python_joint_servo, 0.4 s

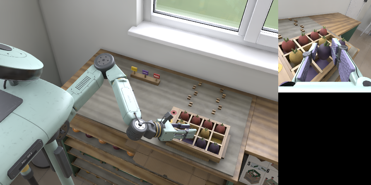R joints 4 105 90 132 150 84 -108, 497 -509 112, 63 -70 -34, -69 -70 16, 36. Torso joints 562. Base. Camera -210 -618 1014, 64 31 -70, 44 -90 0
arm.servo_j([0.076, 1.829, 1.576, 2.300, 2.617, 1.461, -1.893])
arm.gripper.move(0.036)
torso.move(0.562)
base.move(0.000, 0.000, 0.000)

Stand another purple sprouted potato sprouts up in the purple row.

arm.servo_j([0.076, 1.826, 1.582, 2.303, 2.622, 1.462, -1.894])
arm.gripper.move(0.026)
